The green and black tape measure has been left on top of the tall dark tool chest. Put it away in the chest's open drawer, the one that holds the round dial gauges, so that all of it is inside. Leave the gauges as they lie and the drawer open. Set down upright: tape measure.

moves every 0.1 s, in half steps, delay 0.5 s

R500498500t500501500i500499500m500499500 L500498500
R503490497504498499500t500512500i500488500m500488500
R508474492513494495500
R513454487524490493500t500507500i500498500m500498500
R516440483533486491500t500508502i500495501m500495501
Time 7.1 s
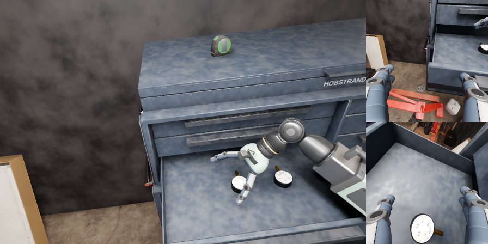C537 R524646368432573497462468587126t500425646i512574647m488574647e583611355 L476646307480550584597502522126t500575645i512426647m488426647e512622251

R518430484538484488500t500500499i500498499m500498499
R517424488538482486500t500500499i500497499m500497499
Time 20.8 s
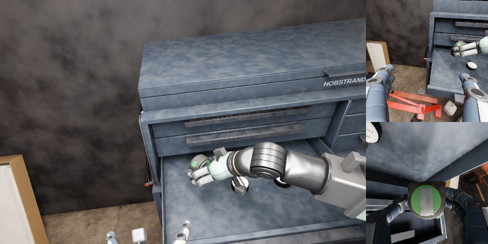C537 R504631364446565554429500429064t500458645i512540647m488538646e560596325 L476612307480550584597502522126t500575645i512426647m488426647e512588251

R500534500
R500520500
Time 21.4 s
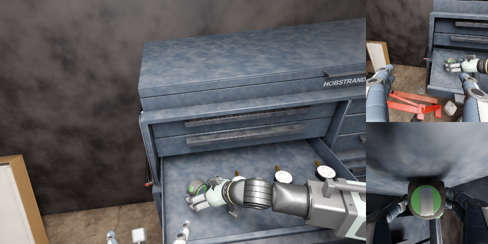C537 R501655363444564553432500427064t500458645i512540647m488538646e559615325 L476612307480550584597502522126t500575645i512426647m488426647e512588251

hold
Rt500519497i500483498m500485498
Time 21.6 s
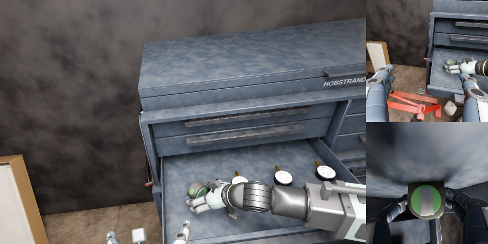C537 R501657363444564553432500427064t500458645i512540647m488538646e559617325 L476612307480550584597502522126t500575645i512426647m488426647e512588251

R500498500t500499500i500499500m500499500
R500496500t500498500i500502500m500502500
R500494500t500496500i500504500m500504500
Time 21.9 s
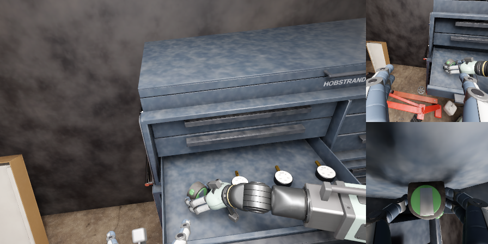C537 R501658363444564553432500427064t500458645i512540647m488538646e559618325 L476612307480550584598502522126t500575645i512426647m488426647e512588251

Rt500491500i500510500m500512500
R502490500t500479500i500520500m500523500
R505478497t500484500i500517500m500519500
R510462494i500510499m500511499
R513444489t500499499
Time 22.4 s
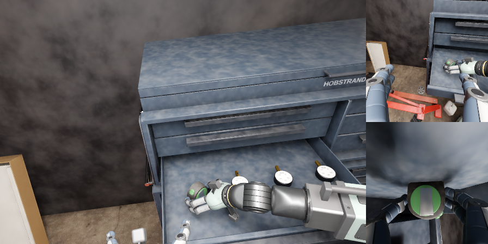C537 R501658363444564552432500427068t500456645i512541647m488539647e559617325 L476612307480550584598502522126t500575645i512426647m488426647e512588251

R516428485m500501500
R518420484
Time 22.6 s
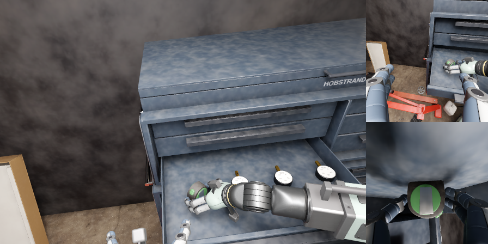C537 R501657363444564553432500427074t500453645i512545647m488543647e559617325 L476612307480550584598502522126t500575645i512426647m488426647e512588251

R520416484
R518422484
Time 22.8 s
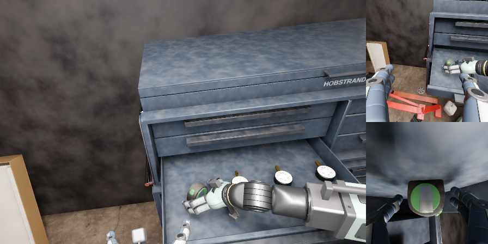C537 R501656363444564553432500427102t500439646i512558647m488558647e559616325 L476612307480550584598502522126t500575645i512426647m488426647e512588251

R516430485
R513442489t500500501
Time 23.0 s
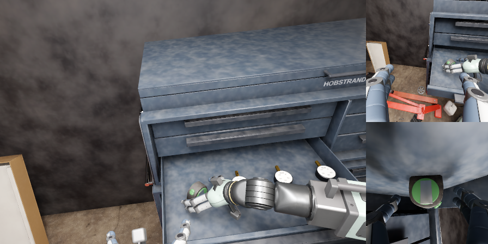C537 R502652362444564552432500427106t500438645i512561647m488561646e560613324 L476612307480550584598502522126t500575645i512426647m488426647e512588251

R510454492
R507470495
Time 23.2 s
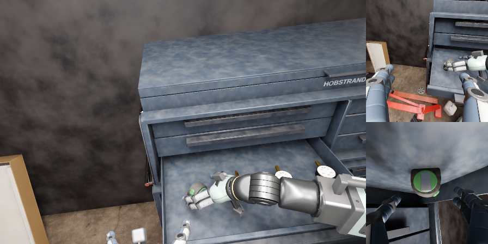C537 R503645361444564553432500427106t500438645i512561646m488561647e562608323 L476612307480550584598502522126t500575645i512426647m488426647e512588251

hold
hold
